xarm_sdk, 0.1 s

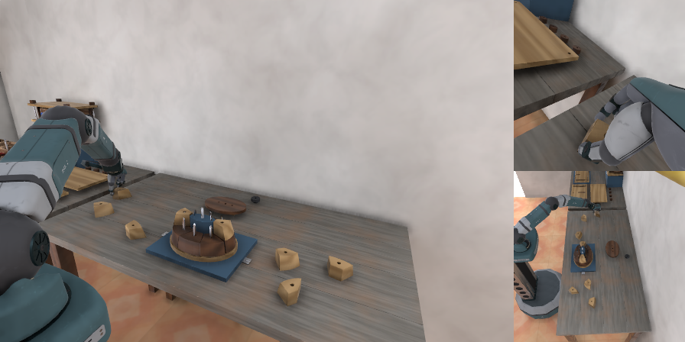R 665 494 39, -4 27 -96, 95 32 5, 22, tips 15 21 125, 15 72 125, 7 44 68. Base. Camera -93 -431 514, 88 33 -34, 36 -93 3
arm.set_servo_cartesian([665.0, 494.4, 38.5, 176.8, -15.7, 109.5])
arm.set_gripper_position(193)
arm.move_thumb(15.1, 21.2, 124.5)
arm.move_index(14.5, 72.4, 125.5)
arm.move_middle(6.5, 43.5, 68.4)
base.move(0.0, 0.0, 0.0)

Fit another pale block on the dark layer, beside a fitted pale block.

arm.set_servo_cartesian([664.8, 494.7, 37.5, 176.8, -15.7, 109.4])
arm.set_gripper_position(53)
arm.move_thumb(15.1, 36.7, 121.5)
arm.move_index(16.6, 57.9, 122.5)
arm.move_middle(6.5, 43.5, 66.4)
base.move(0.1, 0.0, 0.0)
